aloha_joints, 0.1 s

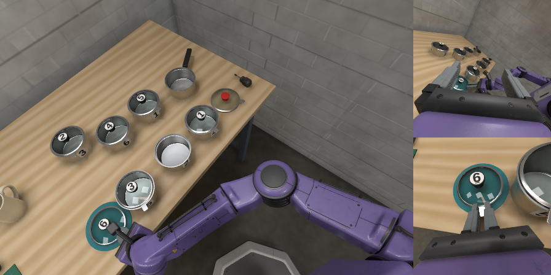R joints 75 -19 79 73 17 71 52, 444 295 25, 55 42 -72, 61 -79 0, 14. L joints 141 134 77 109 110 97 -63, 341 489 315, 70 -71 -10, -64 -68 36, 94. Torso joints 713. Camera 252 55 755, 44 -17 -88, -47 -88 -7
[2.454, 2.345, 1.346, 1.906, 1.922, 1.693, -1.100, 1.00, 1.312, -0.336, 1.386, 1.267, 0.288, 1.239, 0.905, 0.15, 0.713]

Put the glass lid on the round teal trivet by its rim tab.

[2.454, 2.345, 1.346, 1.906, 1.922, 1.693, -1.099, 1.00, 1.311, -0.333, 1.384, 1.270, 0.286, 1.239, 0.908, 0.40, 0.712]
